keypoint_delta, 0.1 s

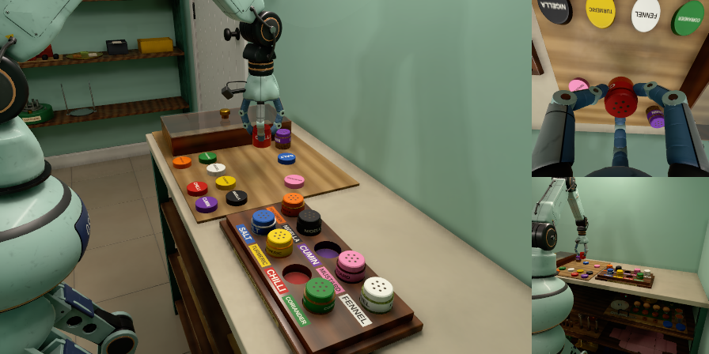R -10 377 944, 1 100 1, 3 -1 100, 41, tips 0 -27 146, 25 14 146, -26 14 146. Base. Camera 494, 0 47 88, 100 0 0

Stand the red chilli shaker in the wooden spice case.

R509499446499499511499500482t500519491i475485486m525486487
